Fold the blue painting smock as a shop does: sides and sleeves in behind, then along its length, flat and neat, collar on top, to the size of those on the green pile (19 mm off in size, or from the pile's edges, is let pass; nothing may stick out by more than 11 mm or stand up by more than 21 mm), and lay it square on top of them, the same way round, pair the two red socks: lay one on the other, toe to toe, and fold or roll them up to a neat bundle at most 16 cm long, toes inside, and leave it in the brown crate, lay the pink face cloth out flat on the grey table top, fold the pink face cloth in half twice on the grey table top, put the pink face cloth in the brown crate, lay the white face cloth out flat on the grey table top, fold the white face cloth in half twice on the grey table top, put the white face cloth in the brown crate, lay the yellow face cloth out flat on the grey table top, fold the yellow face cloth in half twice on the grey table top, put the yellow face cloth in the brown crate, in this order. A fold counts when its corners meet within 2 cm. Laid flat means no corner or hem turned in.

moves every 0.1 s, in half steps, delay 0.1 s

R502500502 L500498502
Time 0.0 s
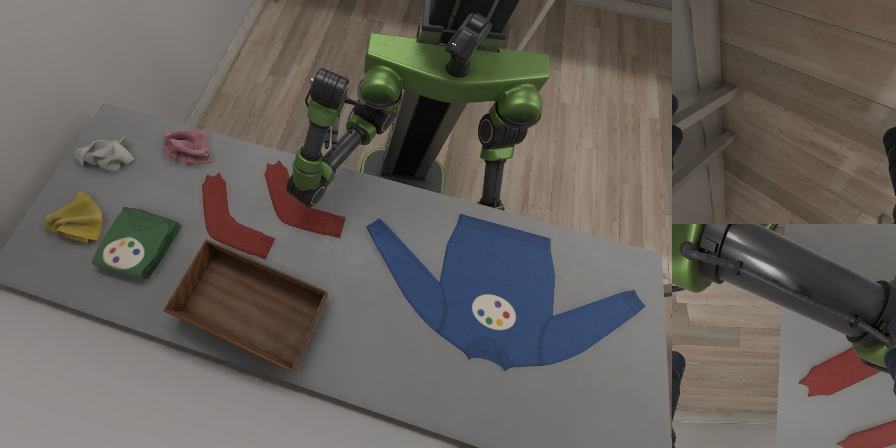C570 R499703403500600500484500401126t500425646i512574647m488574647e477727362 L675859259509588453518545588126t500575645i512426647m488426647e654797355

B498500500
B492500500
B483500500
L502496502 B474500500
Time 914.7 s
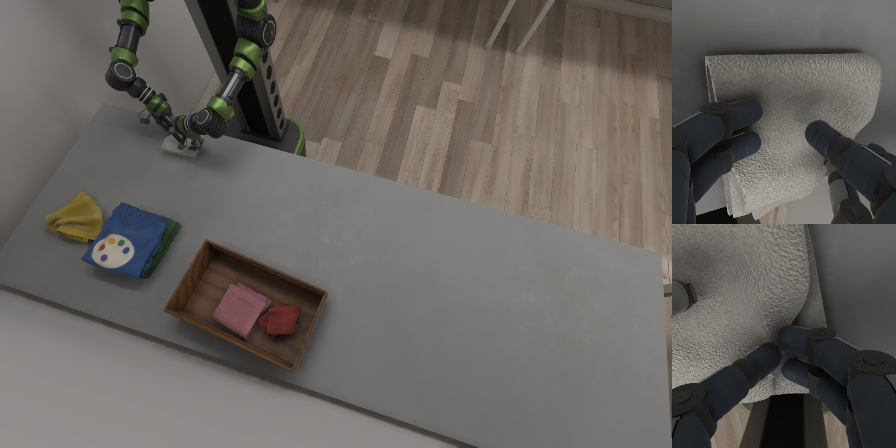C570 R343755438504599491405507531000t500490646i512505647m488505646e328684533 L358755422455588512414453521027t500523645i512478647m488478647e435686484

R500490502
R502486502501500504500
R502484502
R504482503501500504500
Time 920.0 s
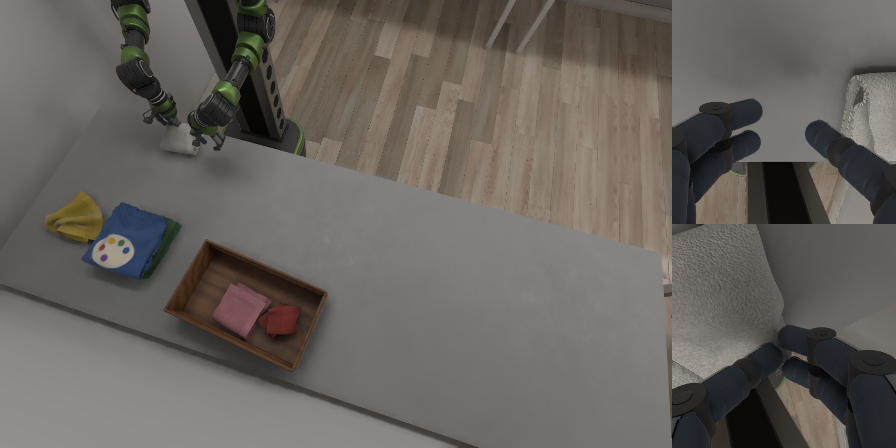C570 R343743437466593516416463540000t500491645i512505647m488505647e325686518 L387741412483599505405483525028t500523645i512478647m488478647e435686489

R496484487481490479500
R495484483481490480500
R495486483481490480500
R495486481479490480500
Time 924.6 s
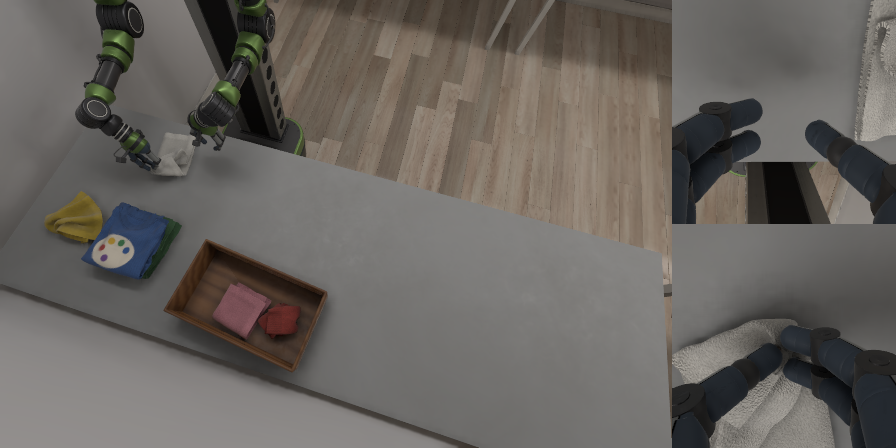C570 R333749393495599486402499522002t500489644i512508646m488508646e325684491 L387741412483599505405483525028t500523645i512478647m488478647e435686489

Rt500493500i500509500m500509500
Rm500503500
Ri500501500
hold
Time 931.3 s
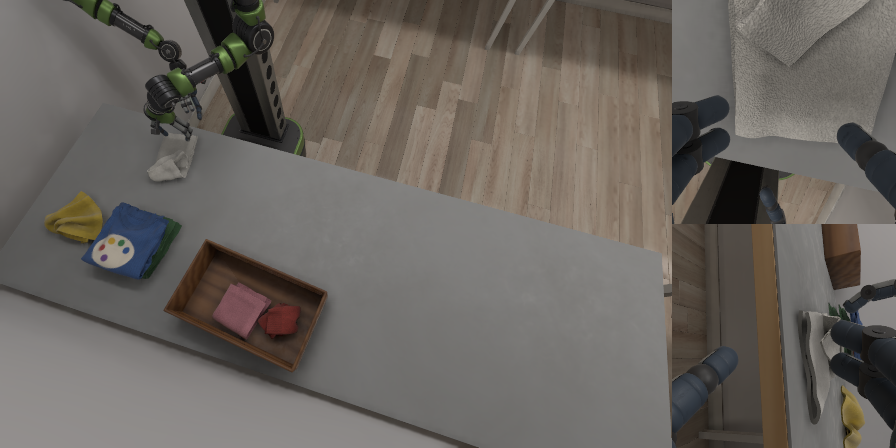C570 R357760461528526407492405471059t500461645i512538647m488538647e278672522 L351748426501600500401501513069t500544645i512457647m488457647e434686480

L477526492
L477528494
L477526494
L487524496
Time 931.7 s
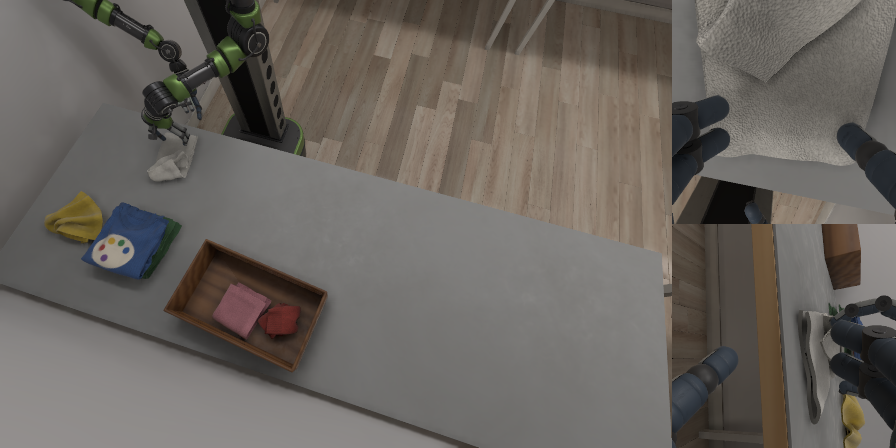C570 R357760461528526407492405471059t500461645i512538647m488538647e278672522 L346753424501600500401501513069t500544645i512457647m488457647e430686477

L494520499
L500518500
L502518502
L502518500
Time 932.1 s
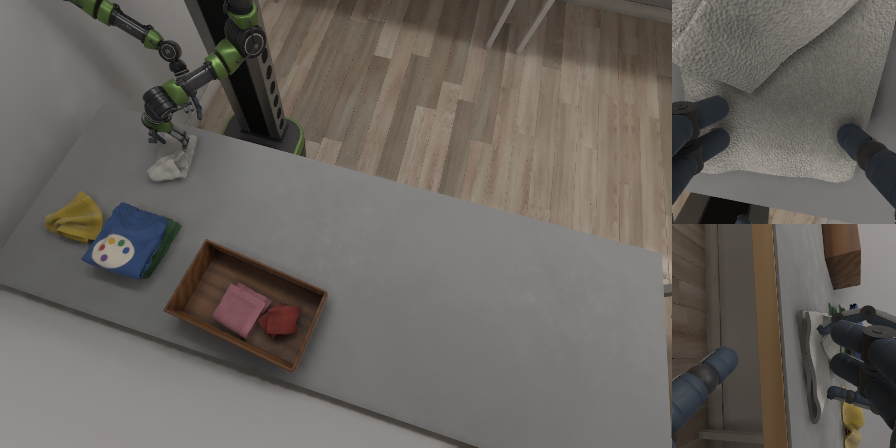C570 R357760461528526407492405471059t500461645i512538647m488538647e278672522 L345757424501600500401501513069t500544645i512457647m488457647e428686475

L502516502
L502512502
hold
Lt500501500
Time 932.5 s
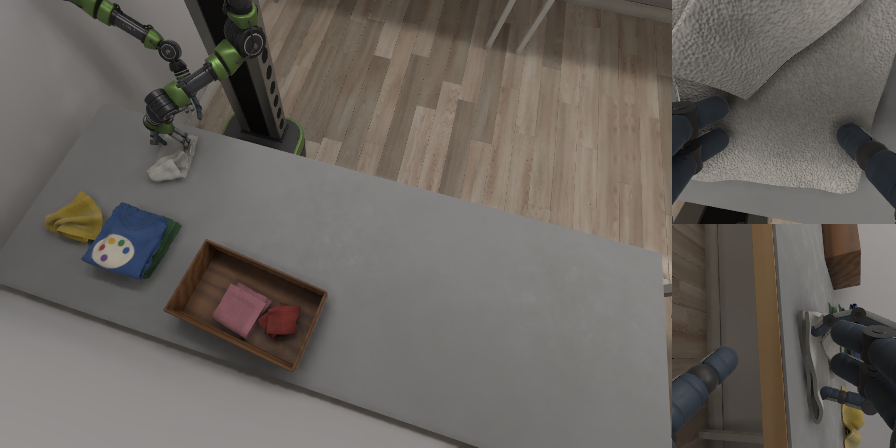C570 R357760461528526407492405471059t500461645i512538647m488538647e278672522 L345759424501600500401501513070t500543645i512457647m488456647e427686475

L504504501
Lm500501499
hold
L511504506500502502500
L519504509500504502500t500501500
L524504514500506500500
L526504515502508500500m500500501
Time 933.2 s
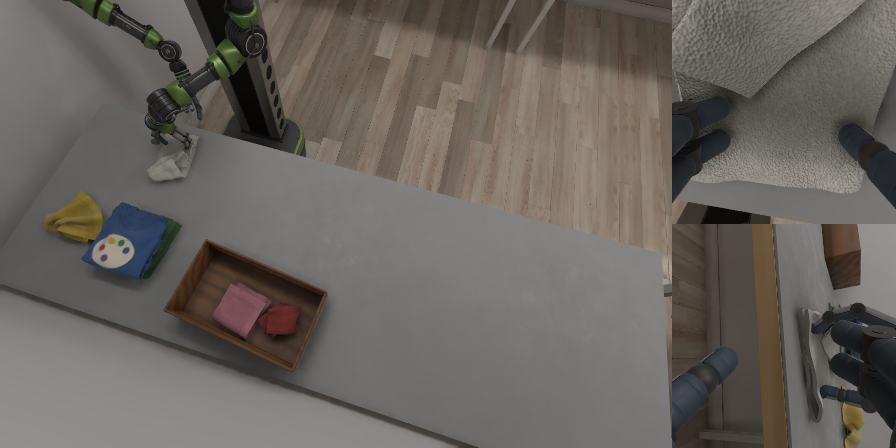C570 R357760461528526407492405471059t500461645i512538647m488538647e278672522 L346759424500600499401500514070t500545645i512458647m488458646e428686476

L526504515502508500500i500499500
L528504515500506500500
L528504515500506500500m500499501
L528504515500506500500i500498500
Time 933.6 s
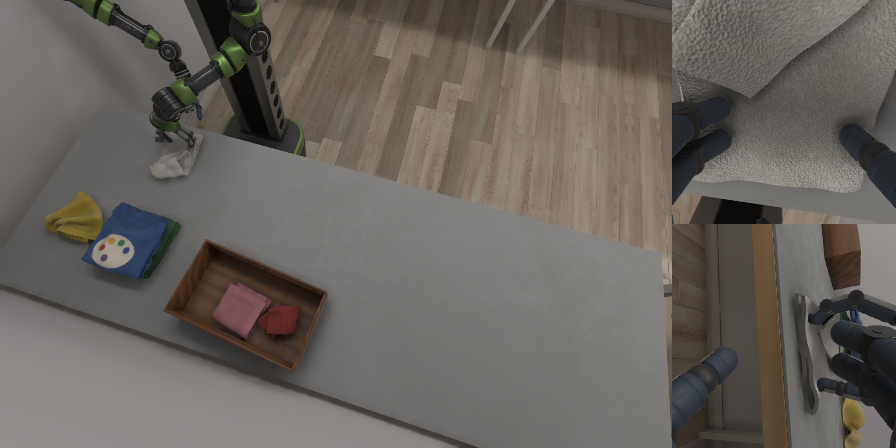C570 R357760461528526407492405471059t500461645i512538647m488538647e278672522 L350759426500600499402500518069t500545645i512458646m488458646e431686478

L528504515502506500500t500499501m500498501
L528504515502506500500i500497500
L526504515500508500500m500498500
L526504517500508498500m500498500
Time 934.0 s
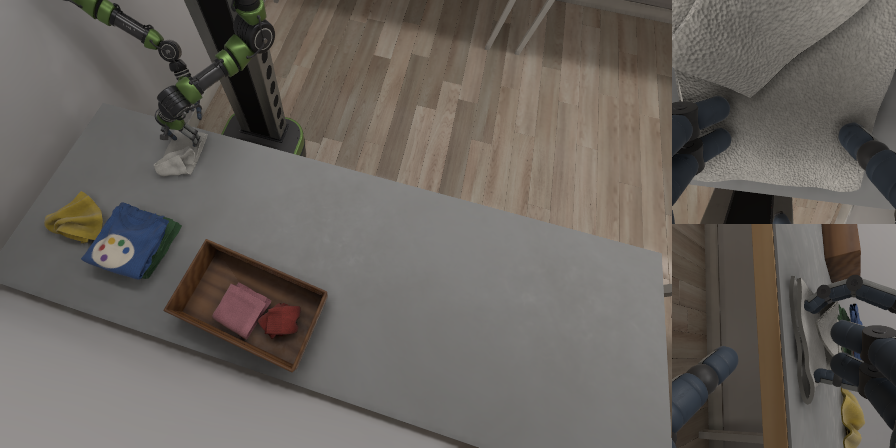C570 R357760461528526407492405471059t500461645i512538647m488538647e278672522 L354759428500600500402500522070t500545646i512457646m488458647e434686481

L525504519t500499500
L525504519502504500500m500498500
L525504521500504500500
L523504522500504500500
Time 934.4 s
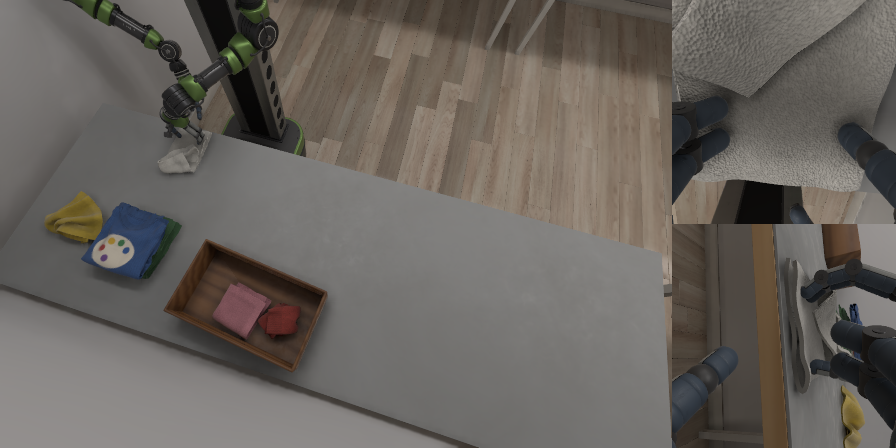C570 R357760461528526407492405471059t500461645i512538647m488538647e278672522 L358759431500600500403500526070t500544646i512457646m488457647e437686483

L523504522500504500500i500499501
L523504522
L519504521t500499499
L515504521
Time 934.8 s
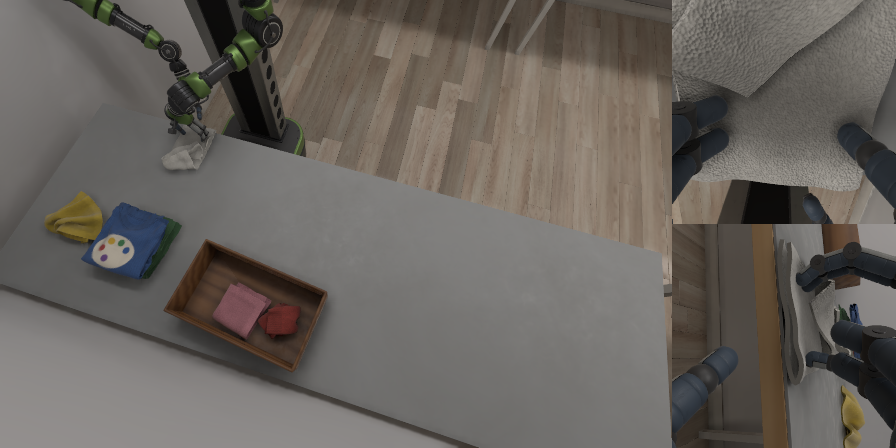C570 R357760461528526407492405471059t500461645i512538647m488538647e278672522 L361759435500600499404500528070t500544646i512456647m488456647e440686486

L511504520
L510504522502502500500
L508504522m500501500
L509504520t500501500
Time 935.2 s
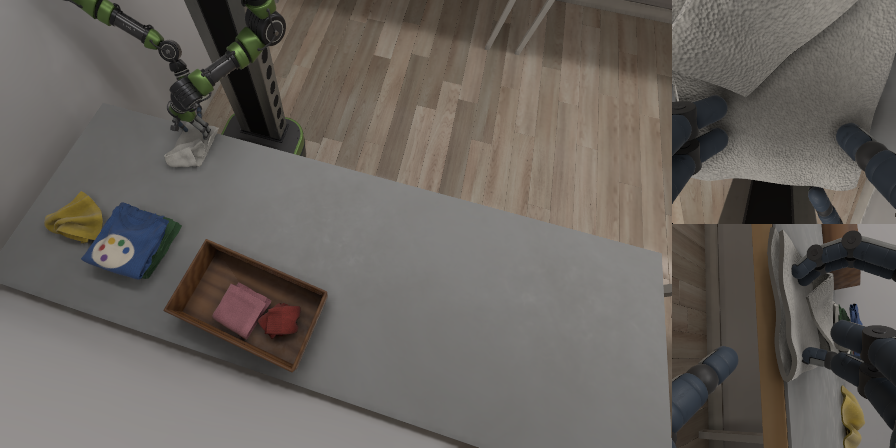C570 R357760461528526407492405471059t500461645i512538647m488538647e278672522 L363759438500600500404500528070t500543645i512456647m488456647e443685488

L507504515i500501500
hold
Lt500501501
hold
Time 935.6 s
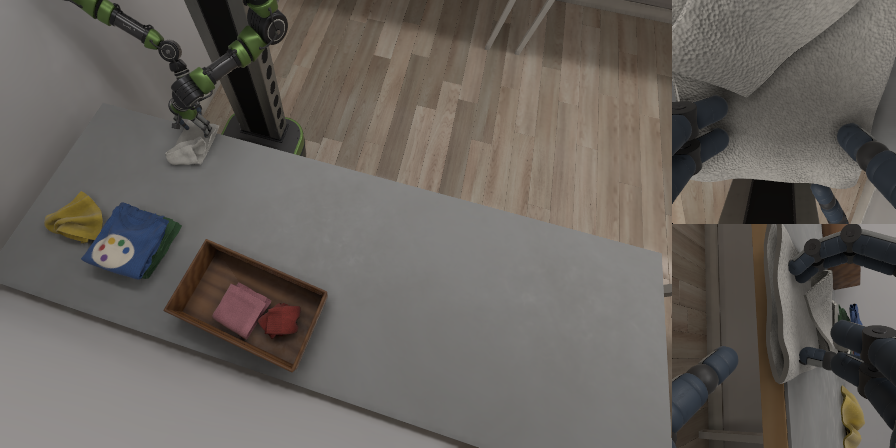C570 R357760461528526407492405471059t500461645i512538647m488538647e278672522 L363759440500600500404500529070t500544645i512456647m488457646e444685489

Li500501500
hold
Lt500498500i500503500m500503500
L504494503t500495500i500505500m500505500
L504484501
L504474501t500492499i500506500m500506500
L504468501t500482496i500514498m500514498
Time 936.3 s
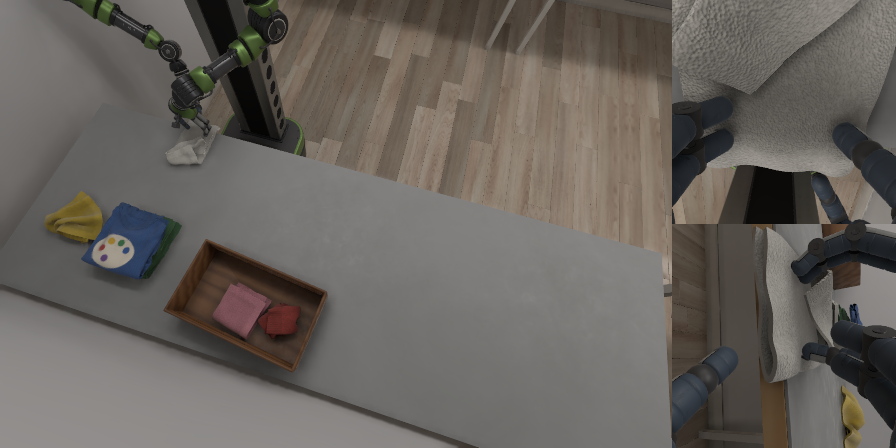C570 R357760461528526407492405471059t500461645i512538647m488538647e278672522 L364757440500600500404500528062t500540646i512460647m488460646e445685490

L506466501t500501500i500501500m500501500
L506466499t500505501
L512470500492506499500
L514480502488510498500
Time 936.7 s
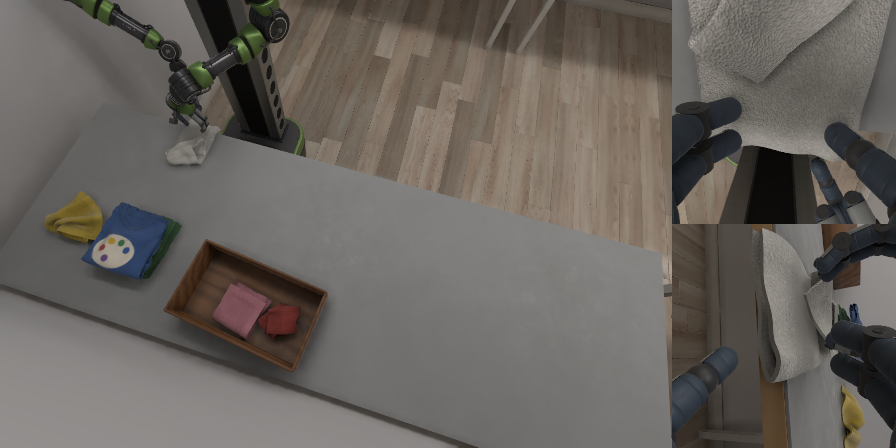C570 R357760461528526407492405471059t500461645i512538647m488538647e278672522 L364751440500600500404500529056t500537645i512464647m488464646e446685491

Lt500501500
hold
L502500500500502500500
hold
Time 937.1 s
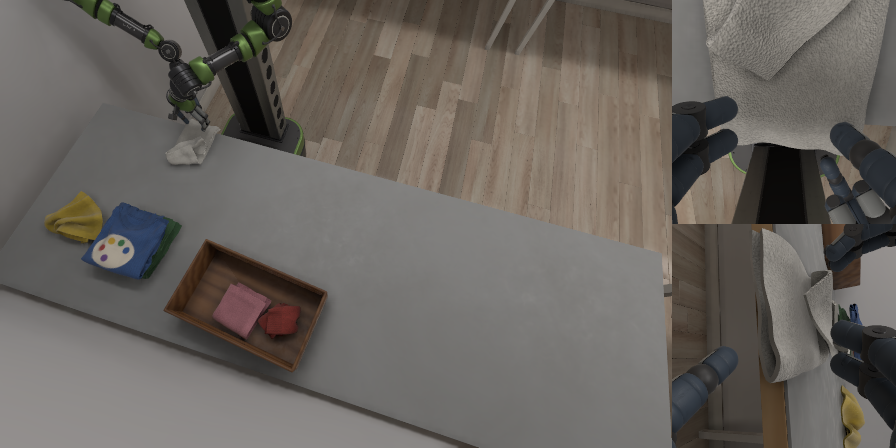C570 R357760461528526407492405471059t500461645i512538647m488538647e278672522 L366750440501600495406502533059t500539646i512462647m488462646e448684492

hold
L512494502490510498500
R502500500 L524486504482520499500
L532482505476526498500
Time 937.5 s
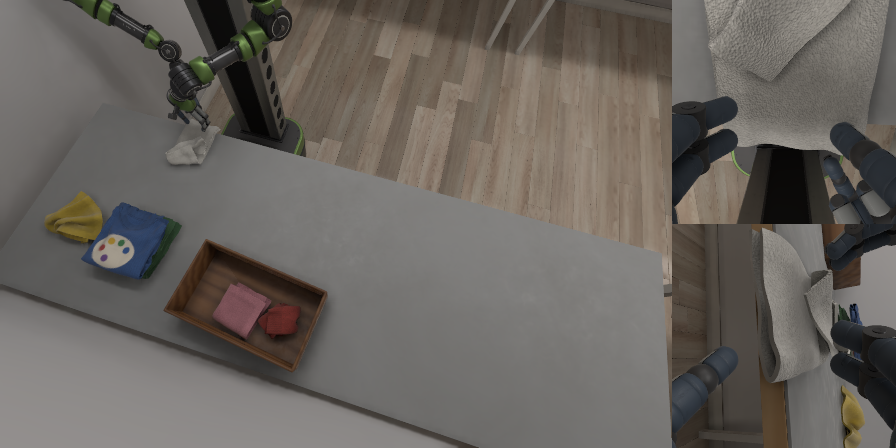C570 R357760461528526407492405471059t500461645i512538647m488538647e278672522 L367749440501600492407504536059t500539646i512462647m488462646e448684492

R502500500 L534482506474528498500
L534482504474530498500
R500502498 L534482504474530498500
L532482503474530498500
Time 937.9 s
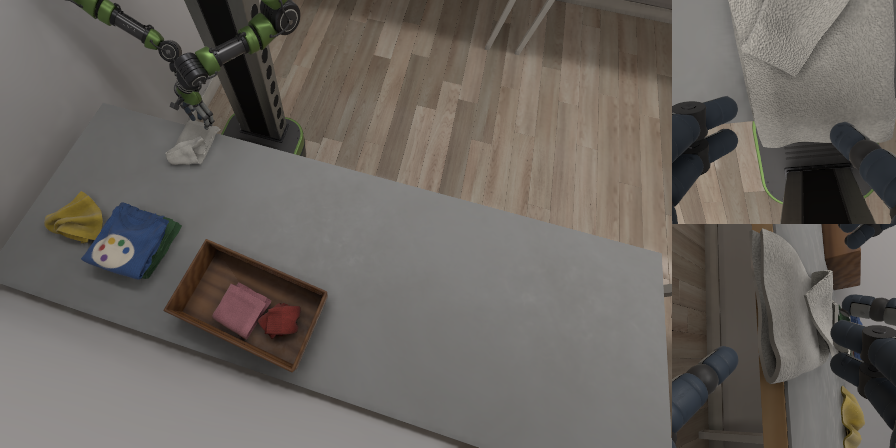C570 R358760461528526407492405471059t500461645i512538647m488538647e278672523 L373745440499597475416513553059t500539646i512462647m488462646e456681498

L532486505474528496500
L527490509474528496500
R502500500 L521496510474528498500
L516500513474528498500
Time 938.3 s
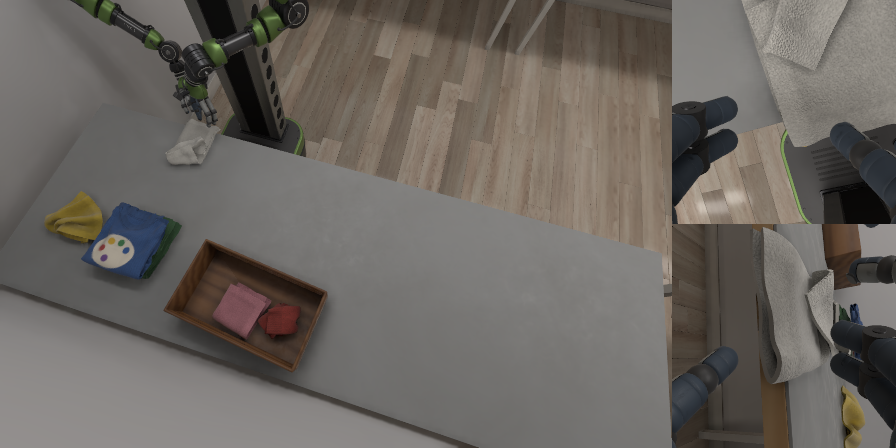C570 R358760460528526407492405471059t500461645i512538647m488538647e278672523 L378743441496592462425523562059t500539646i512462647m488462646e462679501

L514500515474528498500
L514500515474528498500
L514500513474528498500
L514502513474528498500
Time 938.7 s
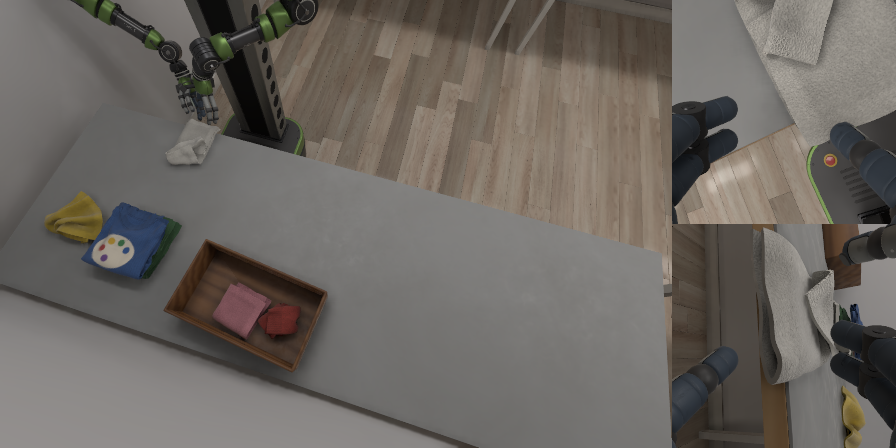C570 R358760460528526407492405471059t500461645i512538647m488538647e279672523 L380743443489584447439536571059t500539646i512462647m488462646e472675500

L514502513474528498500
L514502515476528498500
L514502515476526498500
L514502513474528498500
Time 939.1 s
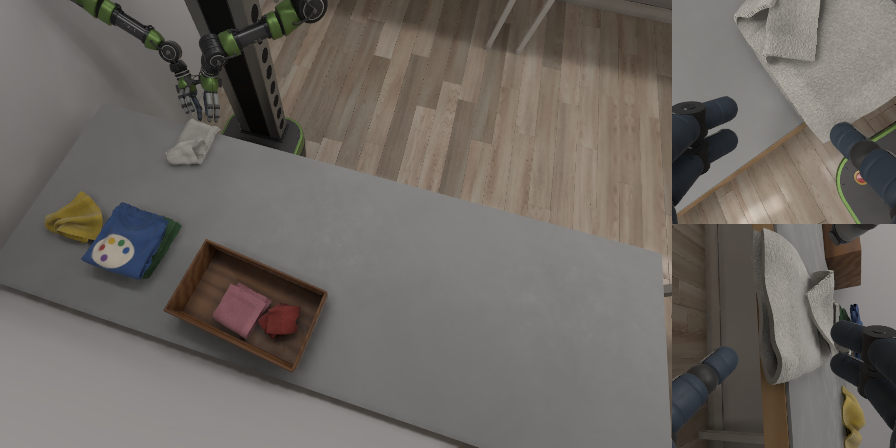C570 R358760460528526407492405471059t500461645i512538647m488538647e279672523 L382743445480575437452549573059t500539646i512462647m488462646e480672498

L514502513474528496500
L514502513474528496500
L514502513474528498500
L508506512476528498500
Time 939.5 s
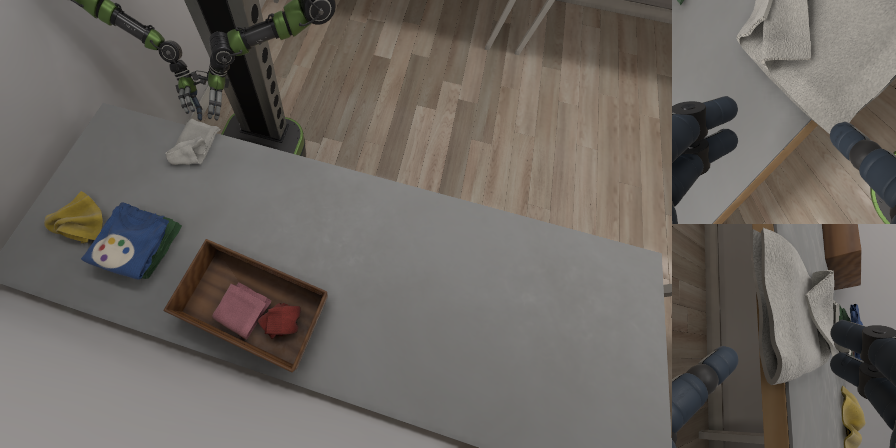C570 R358760460528526407492405471059t500461645i512538647m488538647e279672523 L384744447471566431465560572059t500539646i512462647m488462646e485669493

R500500498 L504512513476526498500
L500516512476526498500
L500518512476526498500
R500502498 L500518512476526498500
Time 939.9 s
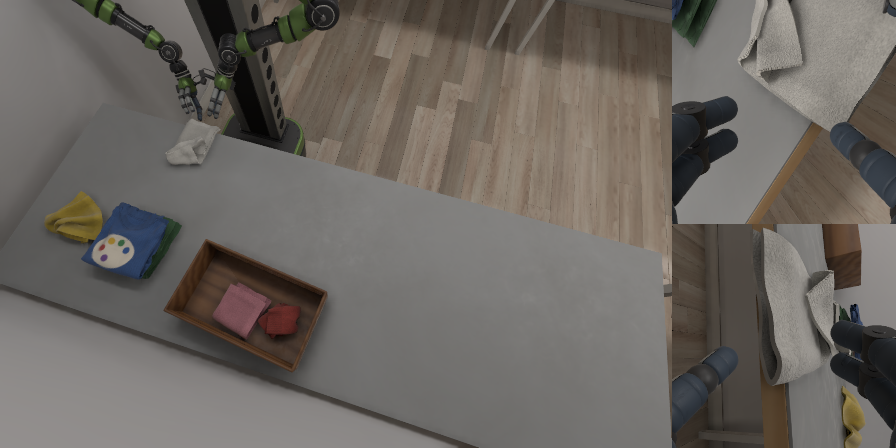C570 R358760460528526407492405471059t500461645i512538647m488538647e279672524 L385746449460556427478571567059t500539646i512462647m488462646e489667484

L500518512476526498500
L500518510476526498500
L500518510476526496500
R502500500 L500518510476526496500
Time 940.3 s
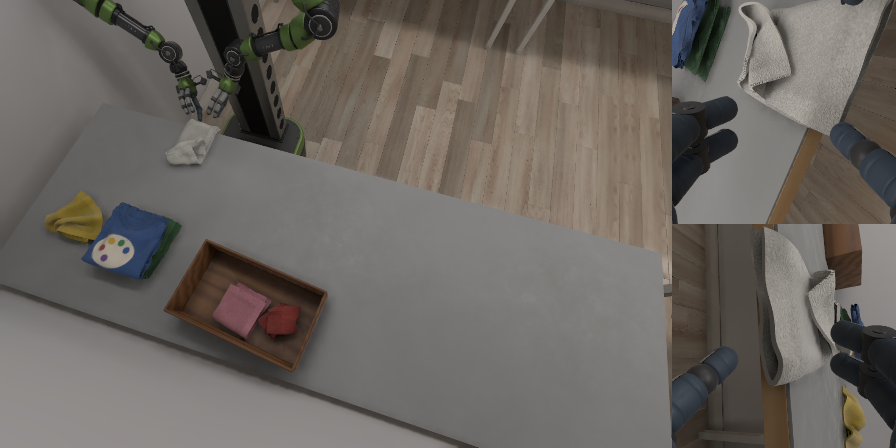C570 R358761460528526407492405471059t500461645i512538647m488538647e279672525 L384749451448544427490582557059t500539646i512462647m488462646e489667472

R502500498 L498518512476526496500
L498518510476526498500
R500500498 L498518510476526498500
L495522507480522499500
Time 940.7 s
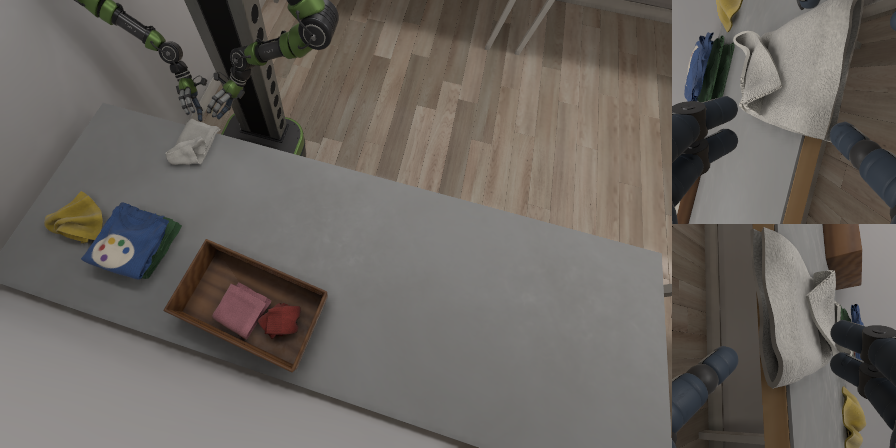C570 R358761460528526407492405471059t500461645i512538647m488538647e280672525 L384752453437535431501590544059t500539646i512462647m488462646e486668463

R500500500500500498500 L491526505484518497500
L488528500486514498500
L488530500488514498500
L486530498488514498500
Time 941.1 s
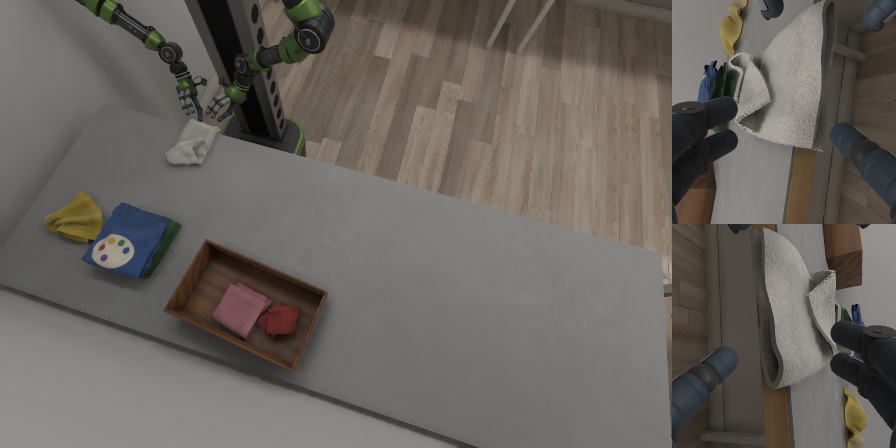C570 R358761459528526408491405471059t500461645i512538647m488538647e280672526 L382756453431530434505593536059t500539646i512462647m488462646e484669462

L486528500488514498500
L492520501492510499500
hold
L500502500
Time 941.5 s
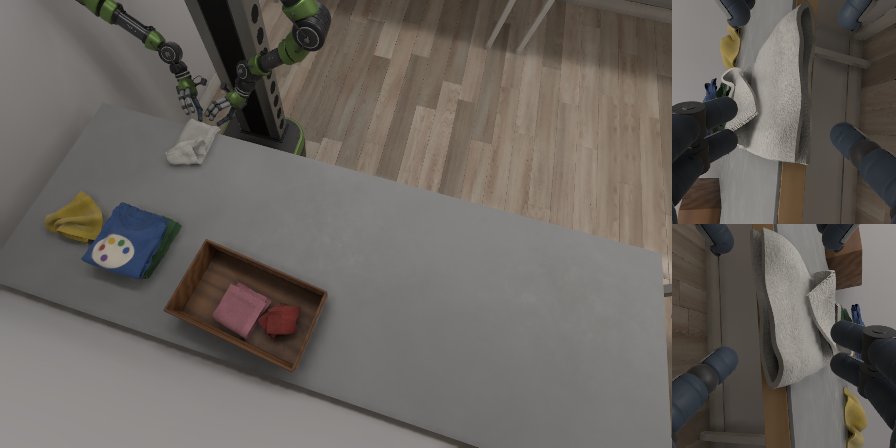C570 R358761460528526408491405471059t500461645i512538647m488538647e280672526 L380761453426526438509595530059t500539646i512462647m488462646e482672468

hold
hold
R499502496 L499502496
R497504491 L497504491
